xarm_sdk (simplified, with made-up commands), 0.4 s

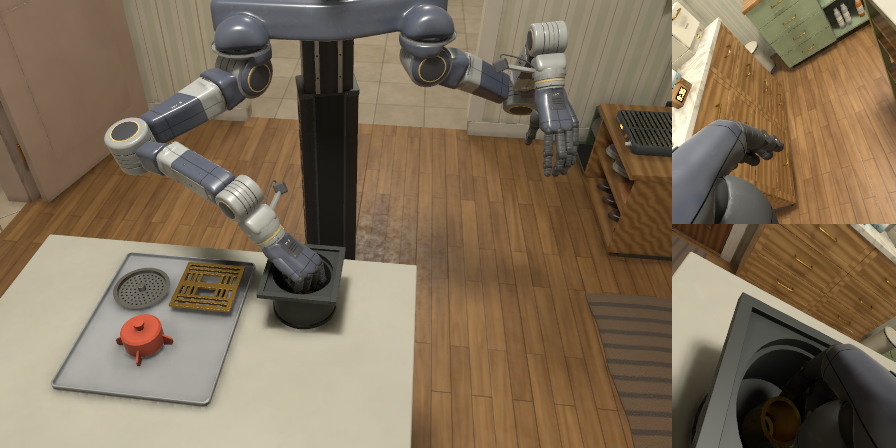R 505 -123 53, -1 1 -100, 52 85 0, 23, tips 14 20 124, 16 71 125, 6 45 63, -10 43 56, -22 41 51. L 354 399 226, 0 0 -100, -100 0 0, 96, tips 15 12 123, 21 -106 124, 4 -106 125, -13 -107 122, -28 -104 102. Base. Camera 1313 -158 904, -76 10 -65, 13 99 -1
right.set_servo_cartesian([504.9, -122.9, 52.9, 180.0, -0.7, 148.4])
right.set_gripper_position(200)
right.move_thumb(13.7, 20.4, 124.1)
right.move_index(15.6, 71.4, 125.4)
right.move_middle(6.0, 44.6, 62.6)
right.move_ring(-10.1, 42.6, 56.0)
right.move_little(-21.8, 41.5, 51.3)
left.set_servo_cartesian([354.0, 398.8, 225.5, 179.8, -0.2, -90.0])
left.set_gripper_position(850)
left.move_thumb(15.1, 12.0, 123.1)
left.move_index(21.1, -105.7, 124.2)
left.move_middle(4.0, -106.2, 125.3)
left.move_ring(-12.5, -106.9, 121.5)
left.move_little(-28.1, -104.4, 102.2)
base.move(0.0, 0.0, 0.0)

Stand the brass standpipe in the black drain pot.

right.set_servo_cartesian([503.2, -122.4, 50.1, 180.3, -1.0, 112.6])
right.set_gripper_position(68)
right.move_thumb(16.0, 40.2, 119.4)
right.move_index(17.8, 52.1, 120.4)
right.move_ring(-10.6, 42.2, 56.3)
right.move_little(-21.1, 40.6, 52.2)
left.set_servo_cartesian([354.1, 399.0, 225.5, 179.9, -0.1, -90.0])
base.move(-0.2, -0.2, 0.0)
